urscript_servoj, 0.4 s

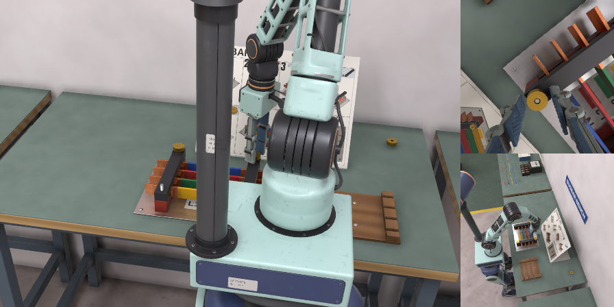R joints 7 30 27 124 -24 31 -30, 406 112 89, -1 1 -100, -93 38 2, 40. Torso joints 432. Base. Camera -785 10 860, 83 12 -55, 16 -99 3
servoj([0.1281, 0.5302, 0.4694, 2.1631, -0.4227, 0.5427, -0.5279])
rq_move(181)
set_torso([0.432])
set_base([0.000, 0.000, 0.0000])

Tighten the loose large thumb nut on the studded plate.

servoj([0.3097, 0.6021, 0.6958, 2.1522, -0.6457, 0.6231, -1.2905])
